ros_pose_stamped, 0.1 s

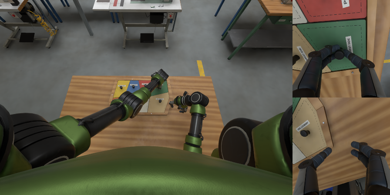R 366 -221 977, 0 0 -100, -41 -91 0, 48, tips 0 -33 146, 12 32 146, -12 32 147. L 599 -116 890, -6 4 -100, 95 -30 -7, 7, tips 0 12 145, 12 -12 147, -12 -13 146. Base. Head 0 66. Camera 92 -1 1781, 41 0 -91, 0 -100 0
right_pose: {position: {x: 0.3658, y: -0.2208, z: 0.9772}, orientation: {x: 0.978, y: -0.210, z: 0.001, w: 0.002}}
right_gripper: {position: 0.0479}
right_thumb: {thumb_x: 0.0000, thumb_y: -0.0328, thumb_z: 0.1456}
right_index: {index_x: 0.0115, index_y: 0.0324, index_z: 0.1462}
right_middle: {middle_x: -0.0115, middle_y: 0.0319, middle_z: 0.1465}
left_pose: {position: {x: 0.5986, y: -0.1158, z: 0.8895}, orientation: {x: -0.807, y: -0.589, z: 0.011, w: 0.033}}
left_gripper: {position: 0.0075}
left_thumb: {thumb_x: 0.0000, thumb_y: 0.0118, thumb_z: 0.1450}
left_index: {index_x: 0.0115, index_y: -0.0120, index_z: 0.1468}
left_middle: {middle_x: -0.0115, middle_y: -0.0134, middle_z: 0.1462}
base: {forward: 0.0000, left: 0.0000, turn_left: 0.000}
head: {pan: 0.001, tilt: 1.151}

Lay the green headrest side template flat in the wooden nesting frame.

right_pose: {position: {x: 0.3661, y: -0.2208, z: 0.9771}, orientation: {x: 0.978, y: -0.210, z: 0.001, w: 0.002}}
right_gripper: {position: 0.0485}
right_thumb: {thumb_x: 0.0000, thumb_y: -0.0333, thumb_z: 0.1456}
right_index: {index_x: 0.0115, index_y: 0.0329, index_z: 0.1461}
right_middle: {middle_x: -0.0115, middle_y: 0.0330, middle_z: 0.1463}
left_pose: {position: {x: 0.5988, y: -0.1157, z: 0.8895}, orientation: {x: -0.807, y: -0.589, z: 0.011, w: 0.034}}
left_gripper: {position: 0.0096}
left_thumb: {thumb_x: 0.0000, thumb_y: 0.0139, thumb_z: 0.1450}
left_index: {index_x: 0.0115, index_y: -0.0141, index_z: 0.1469}
left_middle: {middle_x: -0.0115, middle_y: -0.0155, middle_z: 0.1462}
base: {forward: -0.0001, left: 0.0000, turn_left: 0.000}
head: {pan: 0.004, tilt: 1.152}
